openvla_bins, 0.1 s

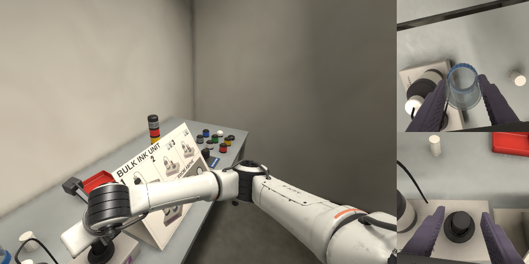R -276 270 458, -50 57 66, 56 -37 74, 60. L -444 254 356, 0 90 45, -87 -22 45, 52. Base. Camera 593, 0 -90 -44

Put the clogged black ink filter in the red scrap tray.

127 135 131 128 128 128 119 128 128 128 128 128 128 84 128 128 128
